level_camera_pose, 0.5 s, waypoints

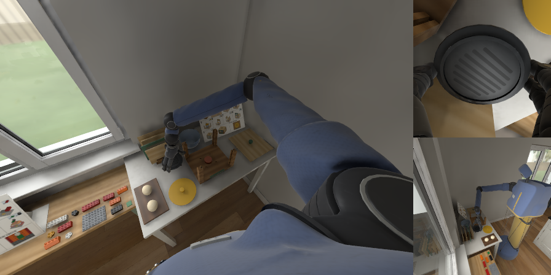R -233 822 541, -17 98 6, -34 0 -94, 133, tips 0 -79 178, 15 75 179, -15 77 179. Base. Head -23 47. Camera 914, 0 74 68, 100 0 0
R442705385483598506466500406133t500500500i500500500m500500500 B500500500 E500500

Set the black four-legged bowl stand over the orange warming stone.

R442674385483598506466500406118t500537502i500474502m500471502 E501500
